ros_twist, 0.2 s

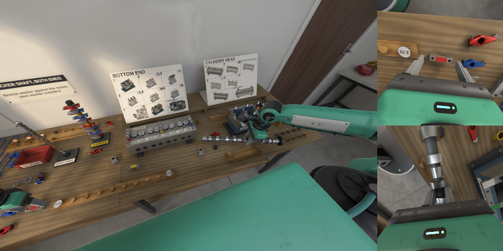R 380 -439 926, 4 10 -99, 93 -37 0, 22. L 437 585 840, 0 0 -100, 14 99 0, 83. Base. Camera 129 -27 1477, 62 -22 -76, -33 -94 0

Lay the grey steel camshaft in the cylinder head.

right_twist: {linear: {x: 0.027, y: 0.115, z: 0.070}, angular: {x: 0.02, y: -0.04, z: -0.69}}
right_gripper: {position: 0.000}
left_twist: {linear: {x: -0.002, y: 0.001, z: 0.000}, angular: {x: 0.00, y: 0.00, z: 0.00}}
left_gripper: {position: 0.083}
cmd_vel: {linear: {x: 0.000, y: 0.000}, angular: {z: 0.00}}
